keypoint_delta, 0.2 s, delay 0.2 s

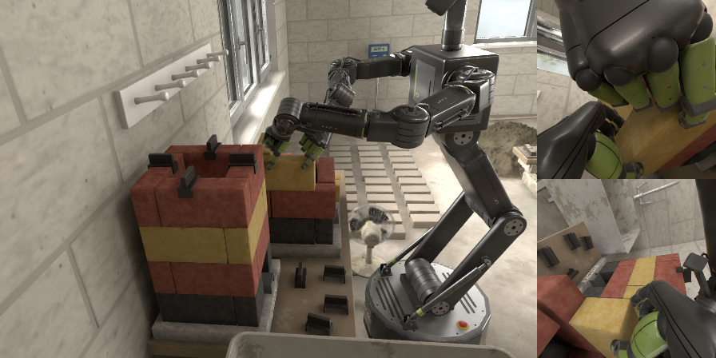R 80 488 1102, -58 81 9, -17 -1 -99, 31, tips 14 16 124, 14 79 125, 6 45 63, -10 42 56, -22 42 51. L -23 490 1119, -45 89 6, -15 -1 -99, 33, tips 15 -13 124, 16 -76 125, 6 -45 63, -10 -43 56, -22 -42 51. Base. Camera 813, -3 44 90, 100 7 0

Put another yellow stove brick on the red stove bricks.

R503497500496500485501500515t503530493i504469492m500500500r500500500l500500500 L503495500502500516498500486t498468492i502530491m500500500r500500500l500500500 B500500500
